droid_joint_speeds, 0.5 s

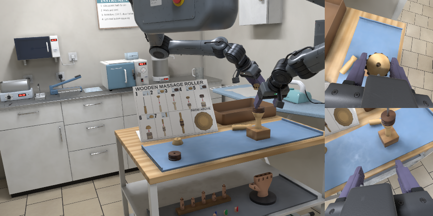R joints 33 60 -86 125 -5 -32 52, 349 -99 232, 45 54 -71, 77 -64 0, 68. L joints 42 31 -71 104 -29 -60 88, 529 28 271, 64 -21 -74, -32 -95 0, 50. Torso joints 697. Base. Camera -745 -661 536, 66 71 -25, 72 -69 -6

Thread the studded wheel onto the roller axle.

[-0.34, -0.44, -0.23, -0.14, 0.53, -0.22, -0.63, 0.27, 0.03, -0.05, -0.40, -0.30, 0.58, 0.22, -0.23, 0.52, 0.000, 0.000, 0.000, 0.000]
